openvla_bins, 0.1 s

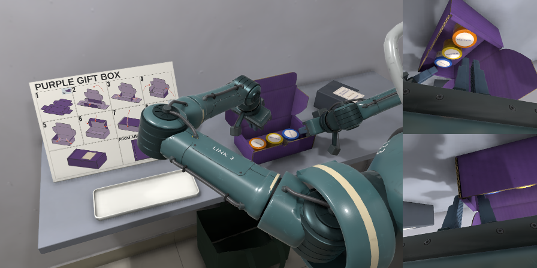R 349 -15 1095, -23 16 96, -93 25 -26, 26. L 161 -26 1009, 25 40 88, -73 -53 44, 5. Base. Camera 1569, -1 -78 -62

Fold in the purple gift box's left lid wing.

128 128 128 128 129 128 21 111 125 128 133 131 132 3 128 128 128
